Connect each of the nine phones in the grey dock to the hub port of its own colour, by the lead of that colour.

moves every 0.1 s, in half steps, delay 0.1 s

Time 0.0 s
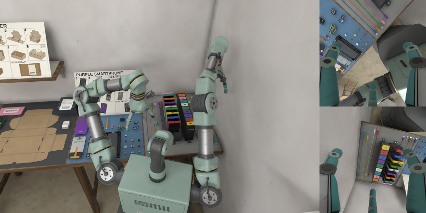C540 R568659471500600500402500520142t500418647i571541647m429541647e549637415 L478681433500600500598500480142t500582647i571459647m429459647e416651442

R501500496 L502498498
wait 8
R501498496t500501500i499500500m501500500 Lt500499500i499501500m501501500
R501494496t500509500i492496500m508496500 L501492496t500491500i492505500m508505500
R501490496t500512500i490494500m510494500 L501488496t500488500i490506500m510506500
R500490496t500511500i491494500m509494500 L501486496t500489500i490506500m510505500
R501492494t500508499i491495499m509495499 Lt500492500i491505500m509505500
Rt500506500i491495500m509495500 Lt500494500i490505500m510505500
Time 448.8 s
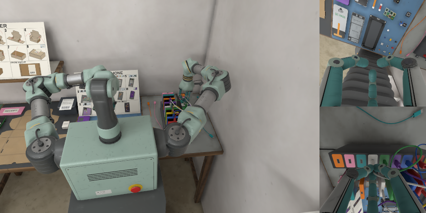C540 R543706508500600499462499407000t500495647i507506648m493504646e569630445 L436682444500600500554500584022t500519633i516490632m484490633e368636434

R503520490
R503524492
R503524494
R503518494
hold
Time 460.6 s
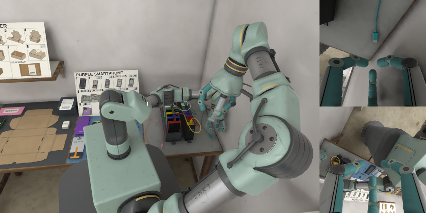C540 R543609371475597493407474475044t500470647i526515647m474515647e550571307 L588728462514597480542512590022t500519633i516490632m484490633e509668467

L496538497
hold
hold
hold
hold
L499514504
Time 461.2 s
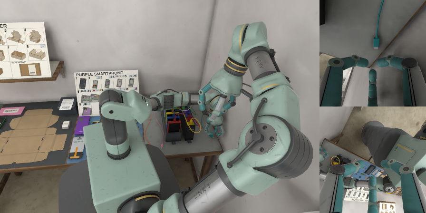C540 R542609371475597493407474475044t500470647i526515647m474515647e550570307 L588736462514597481542512590022t500519633i516490632m484490633e509673465

L499532510500502500500
L500550516
L498558518500504500500
L500552512
L499542506
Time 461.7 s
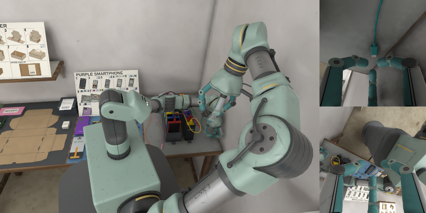C540 R543609371475597493407474475044t500470647i526515647m474515647e550570307 L588744465514597480543512589022t500519633i516490632m484490633e511675462

L498532500
L498524498
L496514499
L498506498
hold
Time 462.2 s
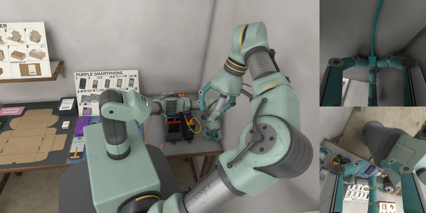C540 R542609371475597493407474475044t500470647i526515647m474515647e550570307 L588749466514597480544512589021t500518632i516490632m484490633e513678459

Lt500501501i501500501
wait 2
L496500497
L496496497t500497501i498502501m504502500
Lt500496501i497502501m504503500
Li497503501m504503500
